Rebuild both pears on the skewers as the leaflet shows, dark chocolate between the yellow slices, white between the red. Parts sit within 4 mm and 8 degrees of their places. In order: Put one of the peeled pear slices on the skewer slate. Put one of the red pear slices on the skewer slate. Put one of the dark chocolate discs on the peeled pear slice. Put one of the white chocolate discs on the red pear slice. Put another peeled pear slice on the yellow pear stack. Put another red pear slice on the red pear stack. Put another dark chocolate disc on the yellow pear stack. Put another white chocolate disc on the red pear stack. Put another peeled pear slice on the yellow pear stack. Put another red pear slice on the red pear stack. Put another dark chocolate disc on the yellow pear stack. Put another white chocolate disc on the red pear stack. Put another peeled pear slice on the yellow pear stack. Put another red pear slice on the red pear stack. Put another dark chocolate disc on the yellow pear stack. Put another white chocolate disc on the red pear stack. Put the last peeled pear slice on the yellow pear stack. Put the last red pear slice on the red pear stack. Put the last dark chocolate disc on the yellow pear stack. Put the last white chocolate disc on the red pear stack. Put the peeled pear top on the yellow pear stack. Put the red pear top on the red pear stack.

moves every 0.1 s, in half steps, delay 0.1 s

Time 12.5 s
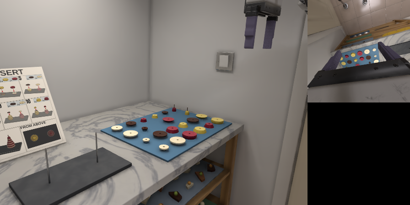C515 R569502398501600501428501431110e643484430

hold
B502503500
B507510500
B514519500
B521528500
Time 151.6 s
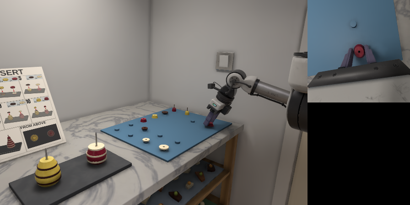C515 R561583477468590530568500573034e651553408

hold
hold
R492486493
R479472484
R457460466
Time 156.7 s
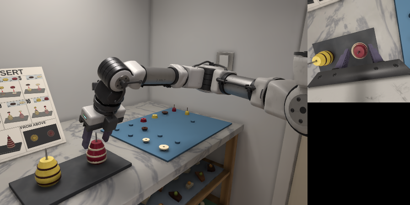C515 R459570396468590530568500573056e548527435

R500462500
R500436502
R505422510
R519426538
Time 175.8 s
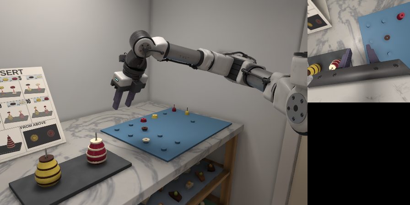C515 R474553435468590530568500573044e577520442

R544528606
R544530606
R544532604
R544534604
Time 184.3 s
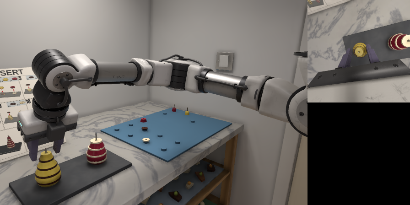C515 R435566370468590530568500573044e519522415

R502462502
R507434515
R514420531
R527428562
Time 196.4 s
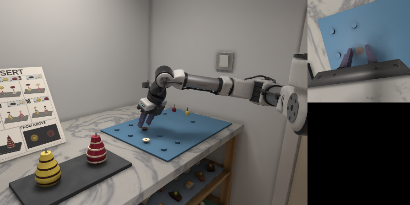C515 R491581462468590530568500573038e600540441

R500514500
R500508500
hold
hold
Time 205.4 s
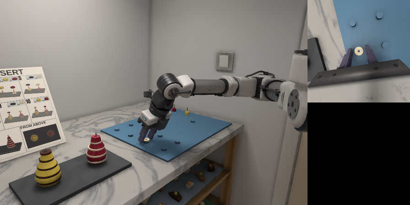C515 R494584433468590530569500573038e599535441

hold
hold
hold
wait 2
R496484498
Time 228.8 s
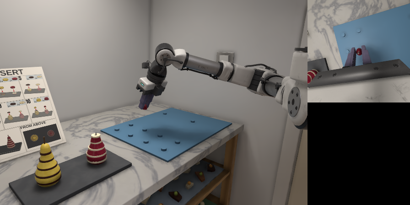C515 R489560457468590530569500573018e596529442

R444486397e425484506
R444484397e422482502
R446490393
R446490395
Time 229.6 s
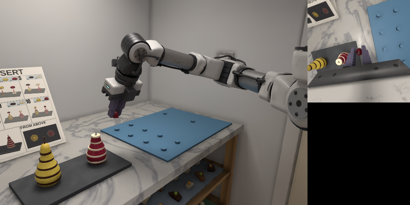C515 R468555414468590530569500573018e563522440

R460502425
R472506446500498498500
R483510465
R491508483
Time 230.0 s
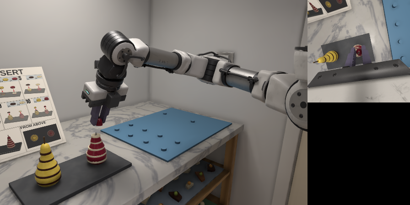C515 R460556398468590530568500573018e548520435

hold
hold
hold
hold
R498508500
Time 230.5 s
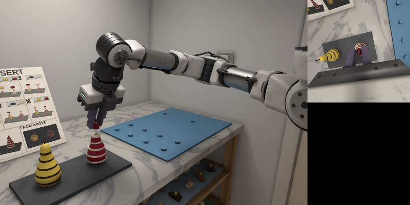C515 R459557396468590530568500573018e546520434

R496518502
R498522502
R500520500
R500514500
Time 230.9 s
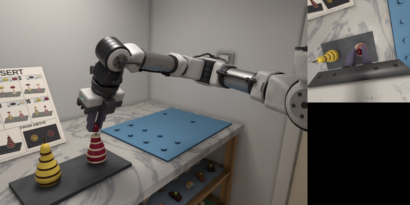C515 R458559396468590530568500573018e546521434

R500510500500502500520
hold
hold
hold
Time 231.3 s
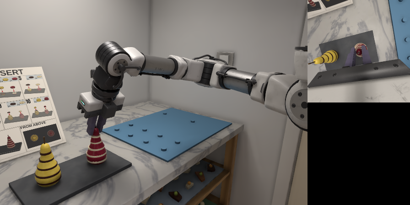C515 R458562396468590530569500573025e546522434

hold
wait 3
R500486500
R500468500
R500444500
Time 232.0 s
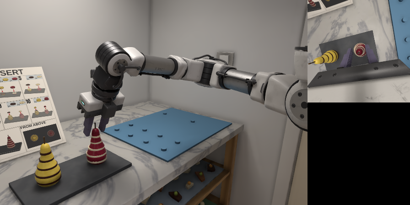C515 R458561396468590530569500573038e546522434

R502426498500500500532
R509414493e505434492
R515414483e515410489
R528420472e517422489
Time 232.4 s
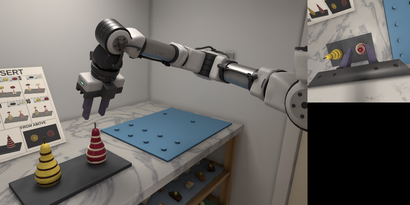C515 R459547395468590530569500573046e546513433

R539432461e513446491
R543448459e508468495
R539462463
R530476470
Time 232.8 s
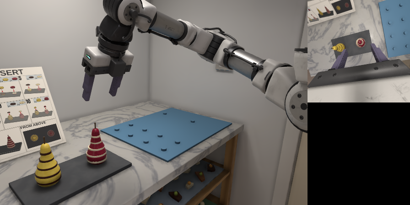C515 R466533389468590530569500573070e549500431

R522486480
R511492489
R504498496
hold
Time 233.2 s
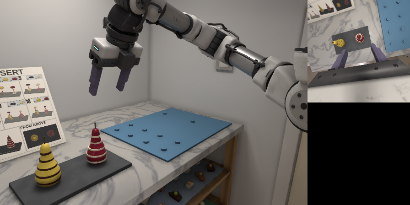C515 R471529384468590530569500573070e550498431

hold
hold
hold
hold
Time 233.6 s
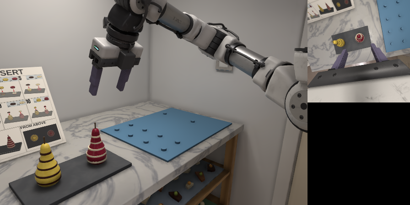C515 R471529384468590530569500573070e549498431

hold
hold
hold
hold
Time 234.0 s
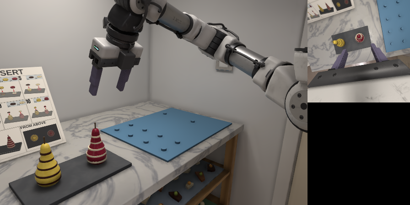C515 R471529384468590530569500573070e549498431

done
